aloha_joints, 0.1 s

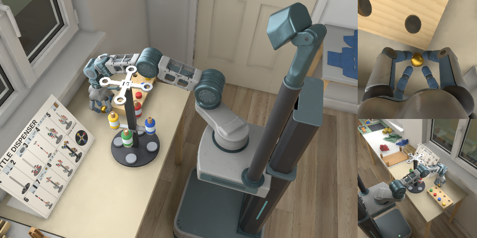R joints 38 -40 68 50 0 62 -63, 715 -91 31, 0 0 -100, 44 90 0, 41, tips 0 -30 158, 30 0 158, 0 31 158, -30 0 158. Torso joints 582. Base. Camera 65 819 1281, 16 -60 -78, -96 -29 2
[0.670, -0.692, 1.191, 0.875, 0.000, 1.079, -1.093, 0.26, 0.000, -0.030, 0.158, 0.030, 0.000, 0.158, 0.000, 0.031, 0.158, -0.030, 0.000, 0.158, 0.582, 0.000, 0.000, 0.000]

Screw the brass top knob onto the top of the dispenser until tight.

[0.665, -0.686, 1.212, 0.873, 0.001, 1.057, -1.095, 0.18, 0.000, -0.027, 0.157, 0.024, 0.000, 0.156, 0.000, 0.025, 0.156, -0.024, 0.000, 0.156, 0.582, 0.000, 0.000, 0.000]
